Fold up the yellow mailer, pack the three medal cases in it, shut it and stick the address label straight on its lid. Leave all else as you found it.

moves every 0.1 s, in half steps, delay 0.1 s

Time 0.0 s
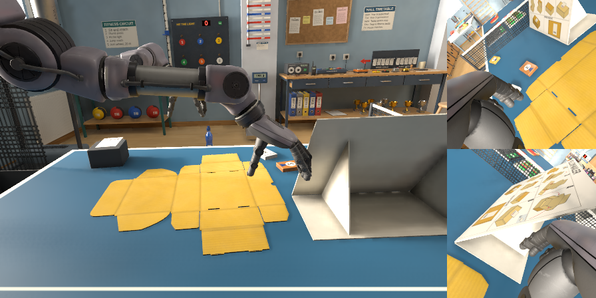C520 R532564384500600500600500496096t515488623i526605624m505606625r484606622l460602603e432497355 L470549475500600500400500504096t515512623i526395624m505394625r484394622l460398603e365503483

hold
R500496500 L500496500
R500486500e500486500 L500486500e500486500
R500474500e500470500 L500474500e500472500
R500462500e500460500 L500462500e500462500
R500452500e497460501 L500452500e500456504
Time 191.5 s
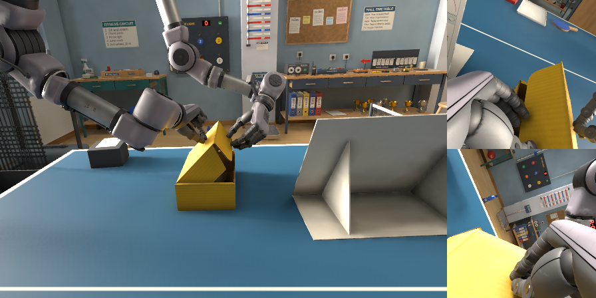C520 R486559430553578534486469594000t514541623i521550626m505550625r488541560l473539555e397493392 L509562436420559494469468590028t514474624i523429626m505433624r489460566l473462559e471503485

R520522498t503524489i499487494m500489493 L503530499495498481500t501503501m500498501
R513516498t506536479i498480489m500482488r500500499l500500499 L500518500t502503501
Rt507537478i498479488m500483488r500501497l500501498 L497508501t503503501m500499501
R502504501t507535479 Lt503504501
Rt507533480r500501497l500501498 Lt503504501
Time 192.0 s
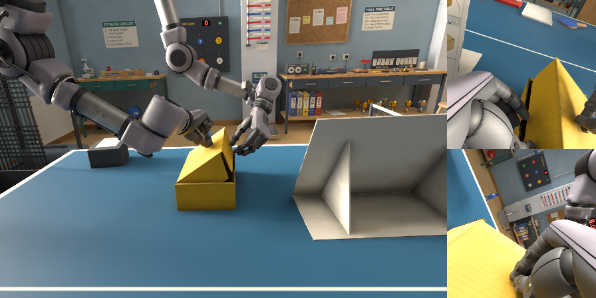C520 R490562430553578534486468594000t514546621i521550625m505548624r488542559l473539554e401495391 L511567436427568491465474590027t513473624i522431626m505431625r489460566l473462559e469504486

Ri498478488m500484489l500501498
R503506499501498503500 L496506500499498497500t503505500
R510508499500496507500 L497514501499496495500
R515514498501496514500 L498520499498494492500
R518518497501498522500 L501526498499496490500
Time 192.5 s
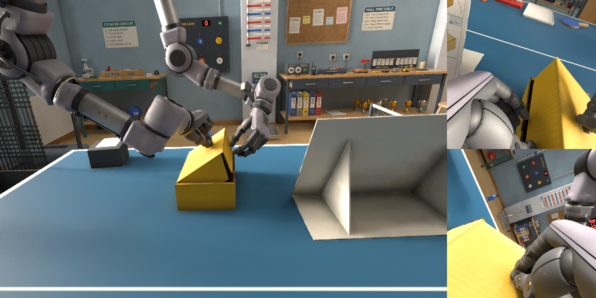C520 R490563430551579535486468594000t514547621i521551625m505548624r488543556l472540551e403496391 L511568436428569490463475590028t515474624i522431626m505431625r489460566l473462559e468504486

R518522497501500526500 L501530498497498489500t503504501
R518524497501500529500 L503534499497498489500
R515524498502500527500 L505528499498500492500
R512520500501500522500 L508516498500500496500t503504501
R507514500501500514500 L508506498
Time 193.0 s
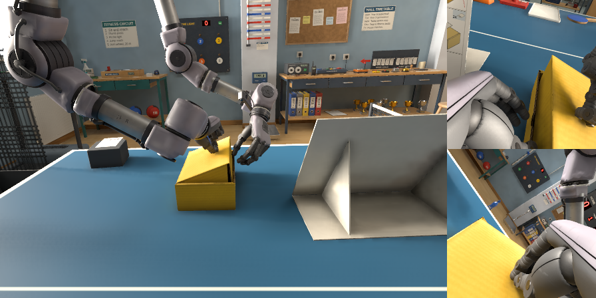C520 R494567429532588536493464593000t514547621i521551625m505548624r488543556l472540551e413501388 L513576436435575488460479589029t515475624i522431626m505431625r489460566l473462559e469504487

R503508499 Lt502503501
R500506500501500503500 L501500498
Rr500500499 Lt500501501
hold
R504508498500498507500 L507498500t499503500i500498499m500497500
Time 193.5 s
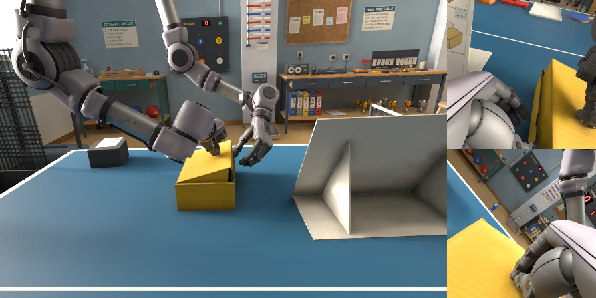C520 R495569429526589536495464593000t514547621i521551625m505548624r488543556l472540551e416502387 L514576435435575488460479589031t517477625i522431626m505431625r489460566l473462559e470503486

R514512497502496520500 L525494501
R523518497501496529500 L538486514499500495500t499502499i500498500
R525522497499498528500 L534476540499500486500t499499499
R517526499501498526500 L520470566500500477500
R513524501502500524500 L511468577498500473500
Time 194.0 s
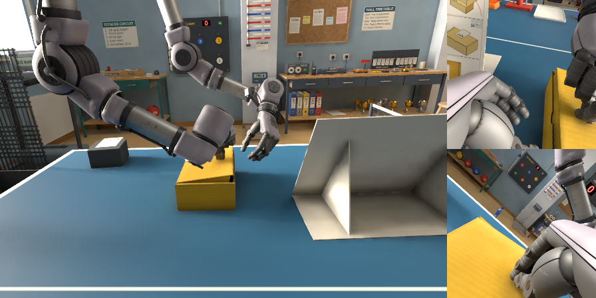C520 R498573429508593537500463593000t514547621i521551625m505548623r488543555l472540551e426504385 L521573441441580488458482589036t515479625i523428625m505428625r489460566l473462559e472503489

R512520500500500519500 L512466580499500471500t500499500
R509510501 L513464583499500471500
R501494498t505526485i498481491m500487492r500501499l500501498 L508472564500500477500
R499470495t504519490i499486494m500491495r500501498 L504486533500500488500
R497452489t502511494i499490496m500495497r500501498l500501498 L500496507
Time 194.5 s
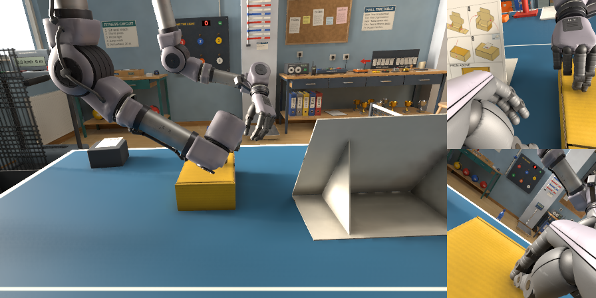C520 R500575429498593538504463593000t514547621i521552626m505548624r488543555l472541550e434505384 L525565460461591487455493589035t515478624i523428626m505428625r489460566l473462559e461504505

R499444490t501502498i500494498m500499499r500501498l500501498
R497454493t500495500i500499500m500502501r500501499l500501500
R499478497r500500502l500499502
Rr500499504l501498504
Rm500501501r500498505l501497504
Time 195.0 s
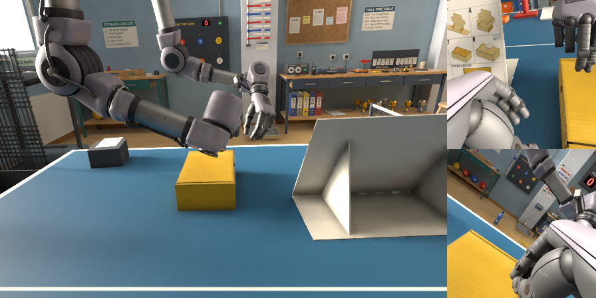C520 R500564427498593537504463593000t514542621i521552626m505550625r488543554l472541550e429505383 L525565460462591487455494589035t515478624i523428626m505428625r489460566l473462559e460504506

Rr500498504l500498503
Rl500499502
Ri500499500m500499500r500500502l500500502
R502498501r500500501
Rt500501500i500498499
Rm500499499
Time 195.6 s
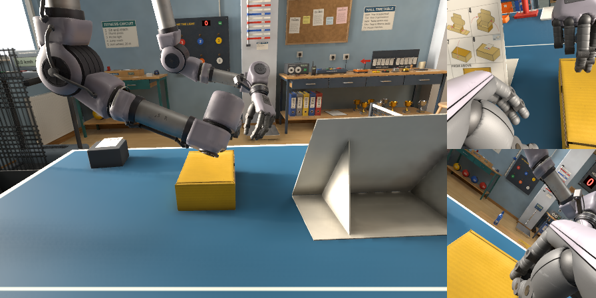C520 R500564427498593537504463593000t514541622i521551626m505551626r488541560l473539555e429505383 L525565460462591487455494589035t515478624i523428626m505428625r489460566l473462559e460504506

hold
Rt501502500
hold
B495500498
Rm500499500 B486499495
B474498492
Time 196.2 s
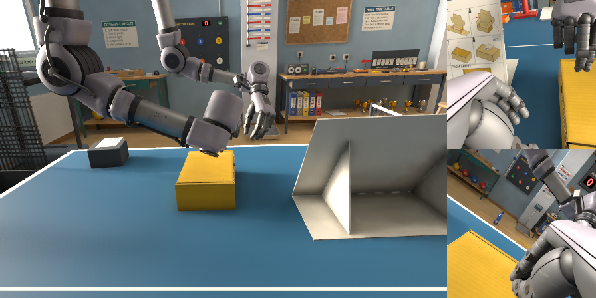C520 R499564427499593537504463593000t514540623i521549625m505550625r488541560l473539555e429505384 L524565460462591487456494589035t515478624i523428626m505428625r489460566l473462559e460504506

B463497488
Rm500499499 B453496485
B445496483
Rm500499499 B438496481
Ri500502500 B435496479
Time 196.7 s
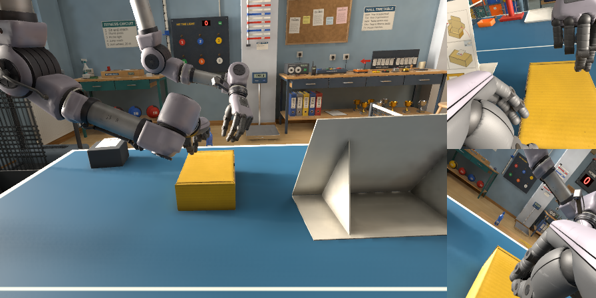C520 R475564424500593537509463592000t514540623i521549625m505550625r488541560l473539555e406505385 L502565456461591489460494591035t515478624i523428626m505428625r489460566l473462559e442504506

B433495478
Rt500502499 B432495478
B435495479
B440496481
B443496482
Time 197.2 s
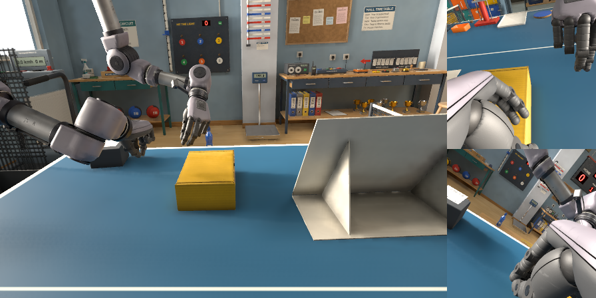C520 R438564423503593537517463591000t513540622i521549625m505550625r488541560l473539555e366505389 L467565453460591493468493594035t515478624i523428626m505428625r489460566l473462559e412504507

B451497484
B460497487
B470498490
B482498494
B493499498
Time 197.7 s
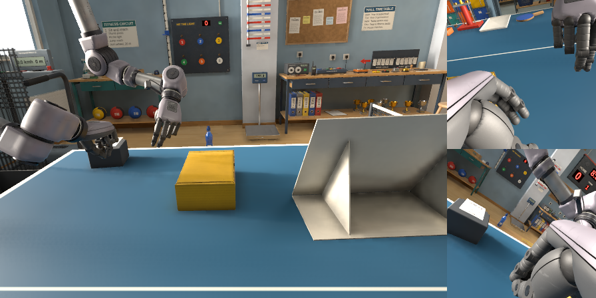C520 R415564425505593537521463590000t513540622i521549625m505550625r488541560l473539555e339505395 L445565453460591495472494596035t515478624i523428626m505428625r489460566l473462559e392504510

hold
hold
hold
hold
hold
